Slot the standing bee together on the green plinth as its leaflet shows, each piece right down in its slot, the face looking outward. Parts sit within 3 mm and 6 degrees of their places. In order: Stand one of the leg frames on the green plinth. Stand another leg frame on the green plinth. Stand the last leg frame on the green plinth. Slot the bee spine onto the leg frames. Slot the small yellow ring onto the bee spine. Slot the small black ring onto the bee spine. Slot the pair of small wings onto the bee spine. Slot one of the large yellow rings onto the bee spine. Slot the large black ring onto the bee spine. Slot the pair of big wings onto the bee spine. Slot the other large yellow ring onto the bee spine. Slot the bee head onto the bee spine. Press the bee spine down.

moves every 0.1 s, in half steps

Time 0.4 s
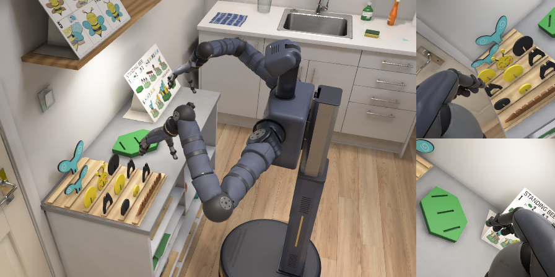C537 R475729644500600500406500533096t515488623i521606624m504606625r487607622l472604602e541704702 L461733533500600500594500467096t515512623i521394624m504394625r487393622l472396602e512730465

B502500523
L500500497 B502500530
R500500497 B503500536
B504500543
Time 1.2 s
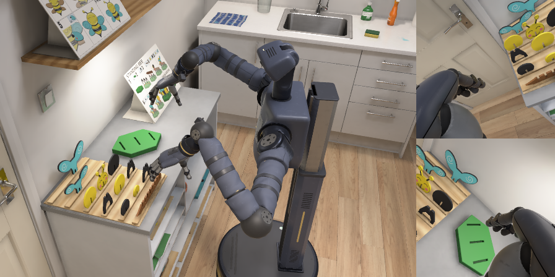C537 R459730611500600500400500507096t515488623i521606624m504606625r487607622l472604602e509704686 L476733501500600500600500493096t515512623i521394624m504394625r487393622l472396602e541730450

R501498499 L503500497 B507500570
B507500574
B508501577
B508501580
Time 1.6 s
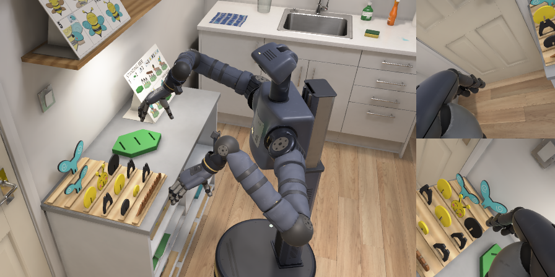C537 R453729581500600500401500484096t515488623i521606624m504606625r487607622l472604602e485704666 L494733477500600500599500516096t515512623i521394624m504394625r487393622l472396602e569730443

R501500499 B508501581
B508501583
B508501584
B508501584
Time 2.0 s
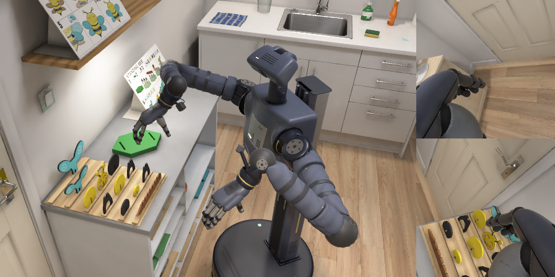C537 R454729547500600500408500460096t515488623i521606624m504606625r487607622l472604602e464704638 L520733457500600500592500540096t515512623i521394624m504394625r487393622l472396602e601730442

B508501583
B508501582
B508501580
B508501578
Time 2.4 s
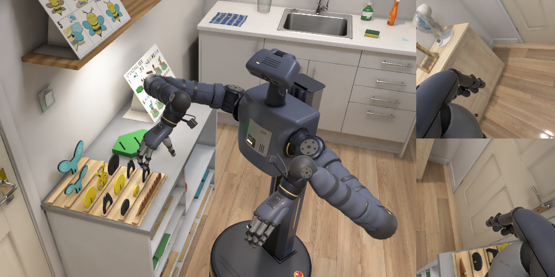C537 R463729516500600500421500439096t515488623i521606624m504606625r487607622l472604602e451704606 L550733444500600500579500561096t515512623i521394624m504394625r487393622l472396602e632730450

B507501575
B507501571
B506501566
R499500501 B506500561
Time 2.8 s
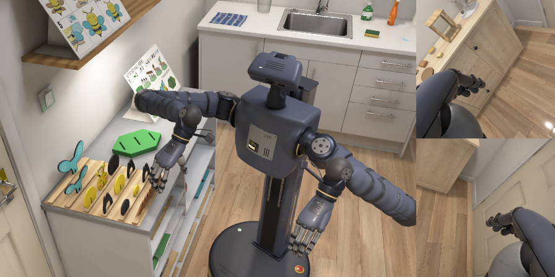C537 R477729491500600500436500423096t515488623i521606624m504606625r487607622l472604602e446704576 L577733439500600500564500577096t515512623i521394624m504394625r487393622l472396602e657730463

B505500556
B505500551
L499500501 B504500545
B504500538
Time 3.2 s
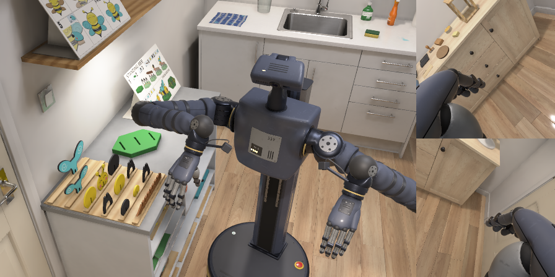C537 R490729476500600500448500415096t515488623i521606624m504606625r487607622l472604602e447704554 L596733440500600500552500585096t515512623i521394624m504394625r487393622l472396602e672730475

B503500531
R497500503 L497498500 B502500524
B502500517
R497498503 B501500510
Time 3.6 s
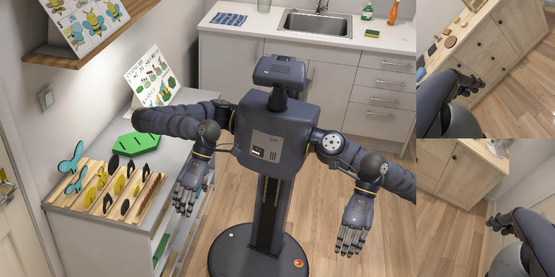C537 R496729470500600500454500411096t515488623i521606624m504606625r487607622l472604602e448704543 L604733440500600500546500589096t515512623i521394624m504394625r487393622l472396602e679730481

L497500500
hold
hold
hold
hold
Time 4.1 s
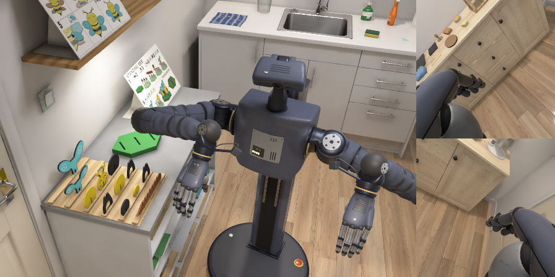C537 R496729470500600500454500411096t515488623i521606624m504606625r487607622l472604602e448704543 L604733441500600500546500589096t515512623i521394624m504394625r487393622l472396602e679730482

R500498500 L500498500
R500490500e500490500 L500490500e500490500
R500476500e500476500 L500476500e501476501
R501464501e500464500 L500464500e501462501
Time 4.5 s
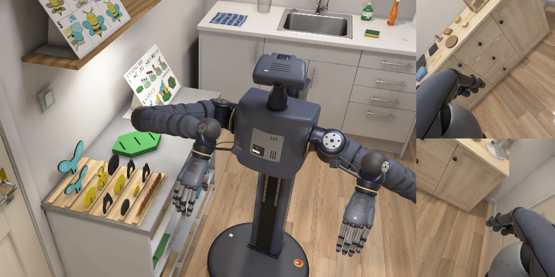C537 R496727470500600500454500411096t515488623i521606624m504606625r487607622l472604602e448701543 L604730440500600500546500589096t515512623i521394624m504394625r487393622l472396602e679728481

R500454503e500458500 L500454503e496462496
R499446501e503452500 L500444503e491460489
R500456500e501458499 L500456500e496462496
R500460500e500460500 L500460500e500462500
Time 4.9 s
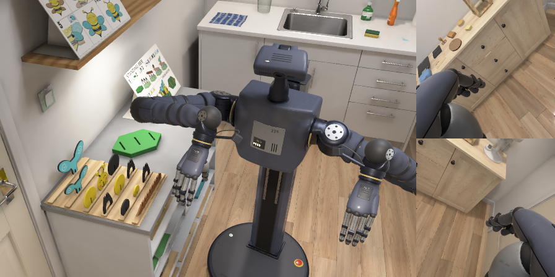C537 R496717470500600500454500411096t515488623i521606624m504606625r487607622l472604602e449692543 L604721441500600500546500589096t515512623i521394624m504394625r487393622l472396602e678719480

R500460500e500460500 L500460500e500460500
R500458500e500460500 L500458500e499460499
R500462500e500462500 L499462501e501460501
R500464500e500462500 L500462500e500462500
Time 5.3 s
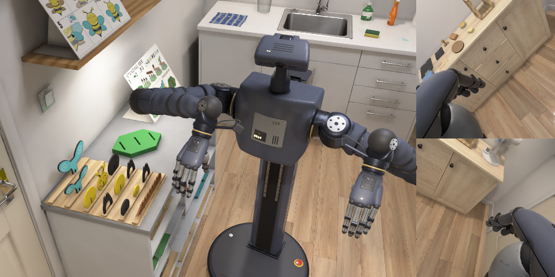C537 R496707470500600500454500411096t515488623i521606624m504606625r487607622l472604602e449683543 L604711441500600500546500589096t515512623i521394624m504394625r487393622l472396602e678711480

R500462500e500462500 L500462500e500462500
R500462500e500462500 L500464500e501462501
R500464500e500464500 L500466500e503462503
R499464501e500464500 L500464500e500464500
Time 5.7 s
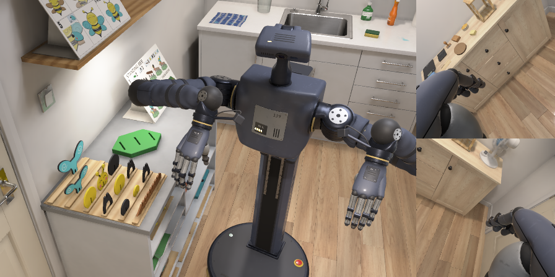C537 R496699470500600500454500411096t515488623i521606624m504606625r487607622l472604602e449675543 L604703440500600500546500589096t515512623i521394624m504394625r487393622l472396602e678702480

R499464501e499464501 L499462501e500464500
R500468500e497466500 L499466501e504462504
R500478500e497470500 L500476500e510460512
hold
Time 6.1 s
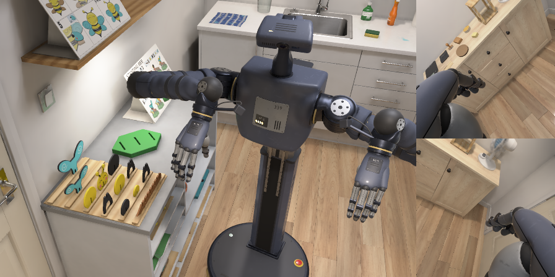C537 R496693470500600500454500411096t515488623i521606624m504606625r487607622l472604602e448667543 L604696440500600500546500589096t515512623i521394624m504394625r487393622l472396602e679694481

hold
hold
hold
hold
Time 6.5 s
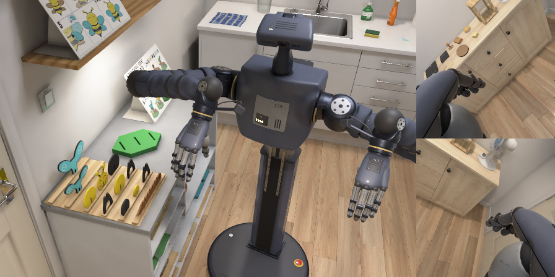C537 R496693470500600500454500411096t515488623i521606624m504606625r487607622l472604602e448667543 L604696440500600500546500589096t515512623i521394624m504394625r487393622l472396602e679693482

hold
R501498501
R506502503501500496500
R511508503501502490500
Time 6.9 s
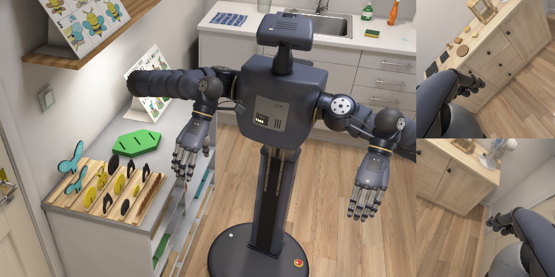C537 R497693470501600500454501411096t515488623i521606624m504606625r487607622l472604602e448667543 L604696441500600500546500589096t515512623i521394624m504394625r487393622l472396602e679693482

R517512502502502486500
R523514505504502482500
R529516508505504474500
R534518510506504470500
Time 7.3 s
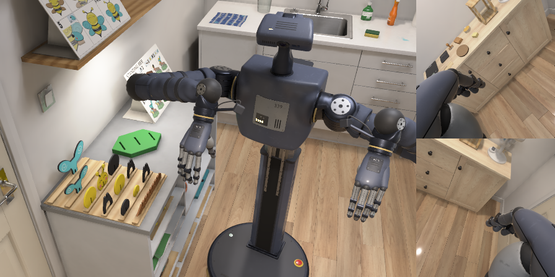C537 R502696471515599503453510413096t515488623i521606624m504606625r487607622l472604602e448671542 L604696440500600500546500589096t515512623i521394624m504394625r487393622l472396602e679693482

R541520512509506464500
R546518513512508461500
R549516516513508457500e497542494
R553512520516510451500e497552494
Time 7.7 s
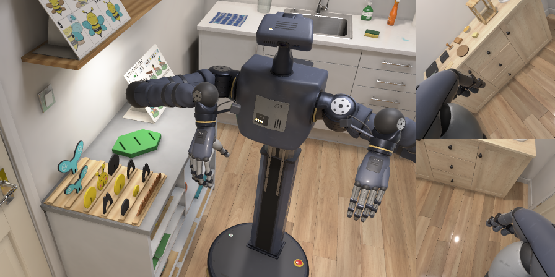C537 R511699474539592508453527416096t515488623i521606624m504606625r487607622l472604602e447678541 L604696440500600500546500589096t515512623i521394624m504394625r487393622l472396602e679693482

R554510524520512447500
R554504527524514446500
R555496530530516443500
R553486531534518438500e499560504
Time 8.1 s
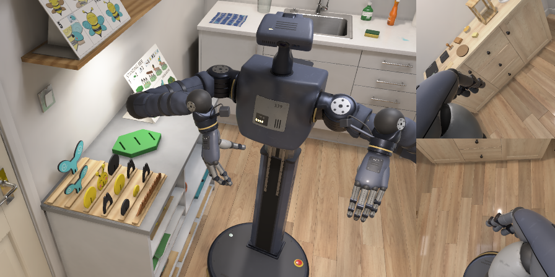C537 R526699480576563516464562430096t515488623i521606624m504606625r487607622l472604602e446689541 L604696440500600500546500589096t515512623i521394624m504394625r487393622l472396602e679693482

R548478531539520435500e500566508
R539470531543520434500e500572514
R531462532549518434500e503570514
R521456531556518432500e505572518
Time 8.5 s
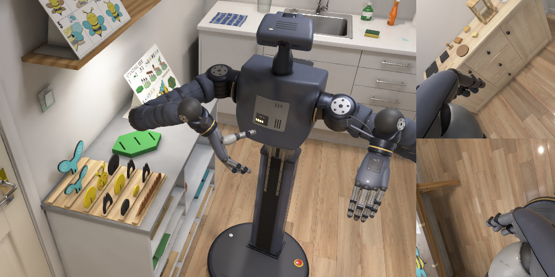C537 R536691487598513515494591459096t515488623i521606624m504606625r487607622l472604602e446703544 L604696440500600500546500589096t515512623i521394624m504394625r487393622l472396602e679694482

R508448527562516429500e506572525
R492444526567514429500e509574531
R477442522573510429500e511574535
R461442518577506427500e515576539
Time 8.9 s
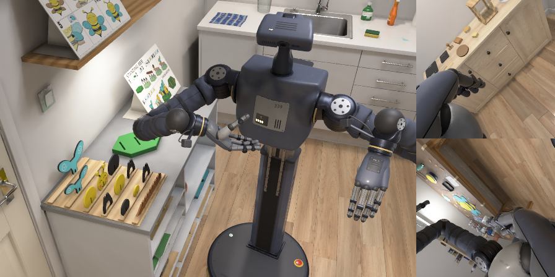C537 R535677492591458496542591506096t515488623i521606624m504606625r487607622l472604602e448719550 L604696440500600500546500589096t515512623i521394624m504394625r487393622l472396602e679694481

R445446514580500427500e518576545
R431454512583492427500e521574550
R418464511583486427500e526572554
R407474511581478426500e531572560
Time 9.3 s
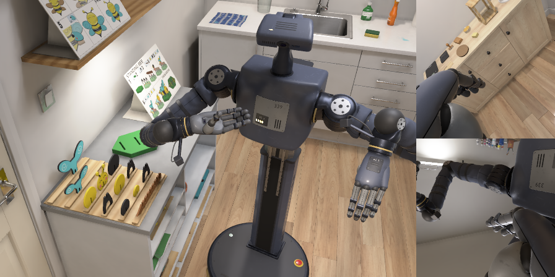C537 R522667493564432466575547547096t515488623i521606624m504606625r487607622l472604602e452734561 L604696440500600500546500589096t515512623i521394624m504394625r487393622l472396602e679694481

R400488513579470423500e536568564
R396502517574464422500e539564567
R393514520569458422500e543562571
R389526524562452421500e549556571
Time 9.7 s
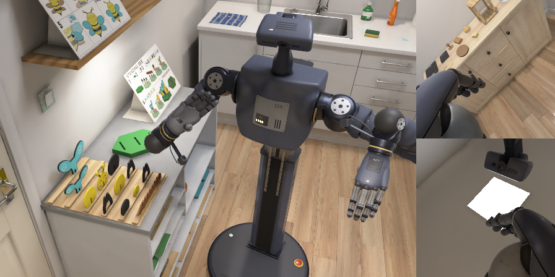C537 R496665495535435433559459570096t515488623i521606624m504606625r487607622l472604602e459748576 L604696440500600500546500589096t515512623i521394624m504394625r487393622l472396602e679694481

R388538529554448419500e553550575
R385550534546446417500e557544579
R384560541539446415500e559536583
R384568550532448414500e560528587
